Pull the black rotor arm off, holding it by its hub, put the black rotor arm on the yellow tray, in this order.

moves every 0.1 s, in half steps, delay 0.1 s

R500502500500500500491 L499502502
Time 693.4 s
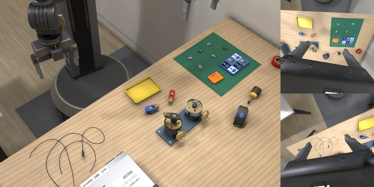C553 R437695413500600500587500549110e382614440 L554673459500600500587500549110e539607522

R516504496499496494500
R541508492497488486484
R572514484495480479500 L500504500
R599518477493476473490
R614520471490474469500e529542476
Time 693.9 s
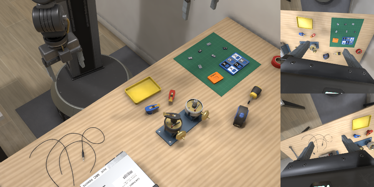C553 R453698409516599497578489561081e385618438 L554673459500600500587500549110e539607522

R621520472488474468491e532544478
R621520472485474467500e532540482
R619520472483474467490e538534486
R617520473482476469500
R619522472482476468491
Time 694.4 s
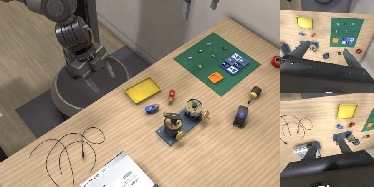C553 R480702403540591492560480577062e395629433 L554673459500600500587500549110e539607522

R619522472480476468500
R617522473480478468490
R617522473478478468500
R615524473476480469500e558548500
R615528473475480475500
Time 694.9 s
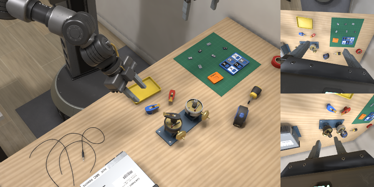C553 R509708395564576488538482591044e409644431 L554673459500600500587500549110e539607522

R611532474478480485500
R601536477478480495500
R588538480479482499500
R564532486482486501500
R541526490488490501500
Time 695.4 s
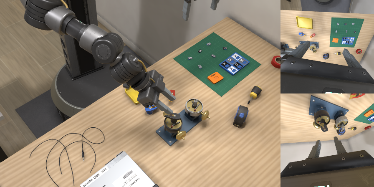C553 R533716390570570487522497598044e433657439 L554673459500600500587500549110e539607522

R521514495
R508508498496498501500
hold
hold
hold
hold
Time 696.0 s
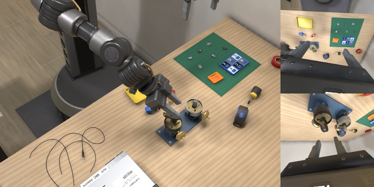C553 R535717389570570486519500598044e438660442 L554673459500600500587500549110e539607522

hold
R500504500
hold
R500504500
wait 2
R500520500
R500536500501502498500
R500550498
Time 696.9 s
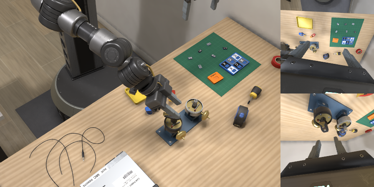C553 R535720389570570486519500598044e438663442 L554673459500600500587500549110e539607522

R501548496
R502546500
R500536500500500500491
R500524500
R500516500
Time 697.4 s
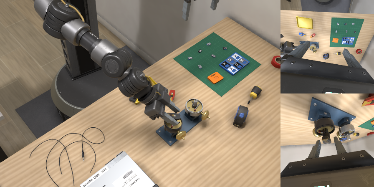C553 R535731389570570486520499598038e440671443 L554673459500600500587500549110e539607522

hold
hold
R500500500500500500465
hold
hold
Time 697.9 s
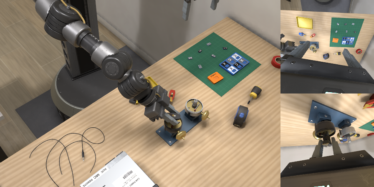C553 R536732389571570486520499598023e440671443 L554673459500600500587500549110e539607522

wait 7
R500494498
R500488498
R500480498
R500472498
R500462498
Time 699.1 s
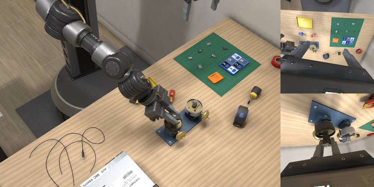C553 R536730389570570487520499598023e440670443 L554673459500600500587500549110e539607522

R498460499
R498466499
R500472500
R502474500
R500478502
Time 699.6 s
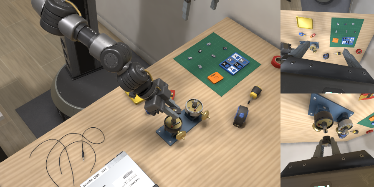C553 R535721389571569486520499598023e438663441 L554673459500600500587500549110e539607522

hold
hold
hold
hold
hold
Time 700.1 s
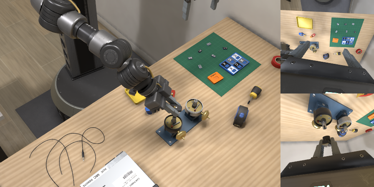C553 R535719389571570486520499598023e438662441 L554673459500600500587500549110e539607522

hold
hold
R500502502
hold
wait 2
R489500523498500500500e467464482
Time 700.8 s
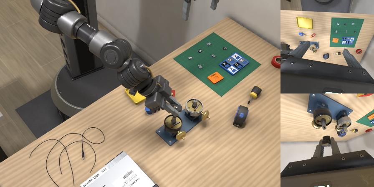C553 R535719390570570486520499598023e438662441 L554673459500600500587500549110e539607522

R475500550e438446466
R460498578e418438461
R450500597
R447504608 L499502502
R449512608e440466482
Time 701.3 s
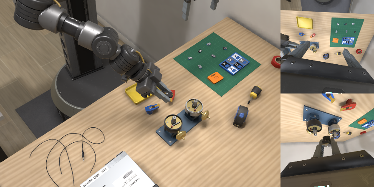C553 R526719409571569485521501598023e419651433 L554673459500600500587500549110e539607522

R451524607e451476487
R452540603e465490490
R457560591e479514491
R464580577e492534492
R476586551e500546494
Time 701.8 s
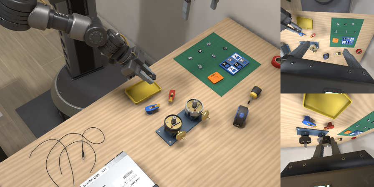C553 R514732434570569485520500598023e411653430 L554673459500600500587500549110e539607522

R485584531e501548496
R493566514
R497544505
R500522500
hold
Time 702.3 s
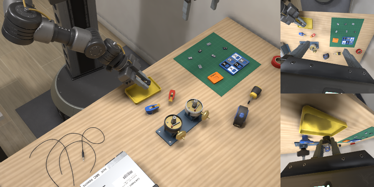C553 R512744437570570485520500598023e412663429 L554673459500600500587500549110e539607522

hold
hold
R500516500
R500532502
R499538502
R500530500
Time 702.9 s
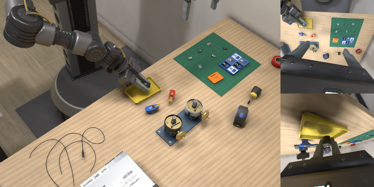C553 R512749437570570485520500598023e413667429 L554673459500600500587500549110e539607522

R500522500e504500501
R500514500500498500500
R500508500
hold
hold
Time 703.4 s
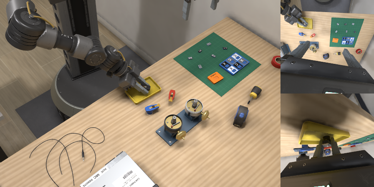C553 R512752437571569486519500598023e413669430 L554673459500600500587500549110e539607522

R500504500500500502513
hold
hold
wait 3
R500494500
R500482500
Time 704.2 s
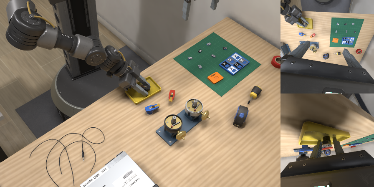C553 R512752437570570486519500598036e414669430 L554673459500600500587500549110e539607522

R500464500500500500508
R500446500
R500434500e492436500
R500426500e492432502
R500434502e493438504
